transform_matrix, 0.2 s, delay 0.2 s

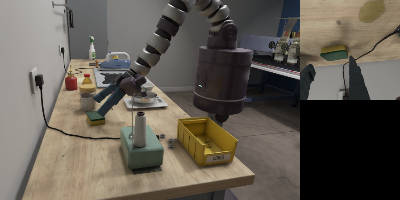R 700 224 65, 68 12 -72, -18 98 -1, 116. Camera 751 1110 416, -27 -91 -32, -96 27 4
matrix: -0.710 -0.183 0.680 0.700 -0.136 0.983 0.122 0.224 -0.691 -0.006 -0.723 0.065; gripper: 0.116

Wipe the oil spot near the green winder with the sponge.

matrix: -0.709 -0.187 0.680 0.715 -0.135 0.982 0.129 0.222 -0.692 -0.001 -0.722 0.035
